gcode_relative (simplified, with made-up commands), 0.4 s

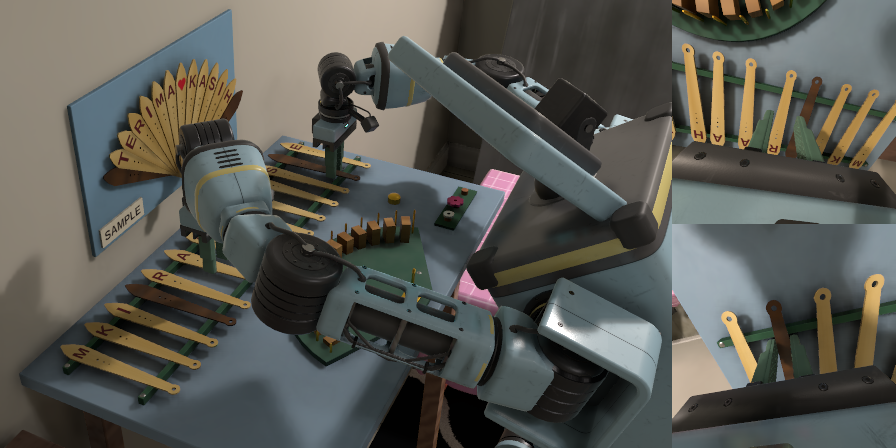R 644 -304 824, 0 0 -100, 0 100 0, 19. L 645 144 893, 0 -1 -100, 0 100 -1, 30. Base. Camera 45 1042 1700, 33 -75 -57, -91 -42 3

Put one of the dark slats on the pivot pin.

T1 G91 G1 X-1.1 Y0.8 Z15.1 A0.0 B0.0 C0.0 S12.6
